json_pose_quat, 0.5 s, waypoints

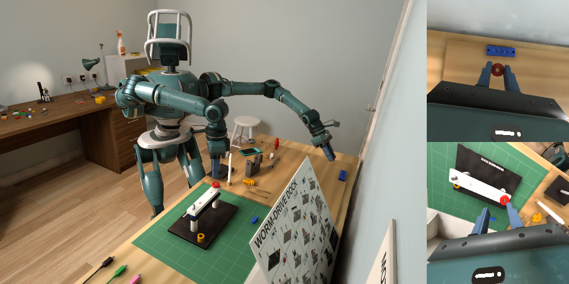R 587 -83 179, 1 0 -100, -92 40 -1, 38. L 605 538 81, 58 20 -79, 34 -94 1, 26. Base. Camera 1228 -478 637, -78 47 -42, 51 86 3
{"right": {"position": [0.587, -0.083, 0.179], "rotation": [0.001, -0.546, 0.838, -0.003], "gripper": 0.038}, "left": {"position": [0.605, 0.538, 0.081], "rotation": [0.052, -0.930, -0.165, -0.323], "gripper": 0.026}, "base": [0.000, 0.000, 0.000]}

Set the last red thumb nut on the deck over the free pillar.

{"left": {"position": [0.605, 0.538, 0.080], "gripper": 0.000}, "base": [0.017, -0.057, 0.061]}
